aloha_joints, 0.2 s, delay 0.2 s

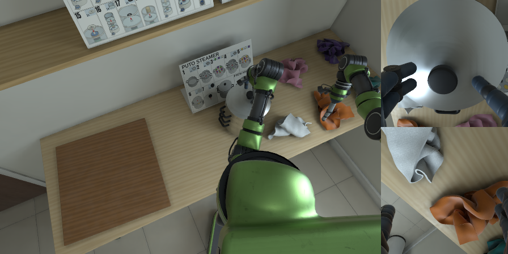R joints -4 58 21 3 -115 4, 696 -173 180, 7 1 -100, 100 0 7, 126, tips 0 -75 146, 12 74 147, -12 74 147. L joints -6 25 95 -21 -89 -149, 638 196 261, -6 -3 -100, 86 50 -6, 71, tips 0 45 146, 12 -44 147, -12 -44 146. Torso joints 733. Base. Camera 13 306 1131, 41 13 -90, 21 -98 -5
[-0.107, 0.437, 1.659, -0.361, -1.558, -2.607, 0.57, 0.000, 0.045, 0.146, 0.012, -0.044, 0.147, -0.012, -0.044, 0.146, -0.070, 1.016, 0.373, 0.050, -2.012, 0.075, 1.00, 0.000, -0.075, 0.146, 0.012, 0.074, 0.147, -0.012, 0.074, 0.147, 0.733, 0.000, 0.000, 0.000]

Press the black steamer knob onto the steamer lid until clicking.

[-0.101, 0.461, 1.699, -0.358, -1.617, -2.635, 0.57, 0.000, 0.045, 0.146, 0.012, -0.044, 0.147, -0.012, -0.044, 0.146, -0.070, 1.016, 0.373, 0.050, -2.012, 0.075, 1.00, 0.000, -0.075, 0.146, 0.012, 0.074, 0.147, -0.012, 0.074, 0.147, 0.733, 0.000, 0.000, 0.000]
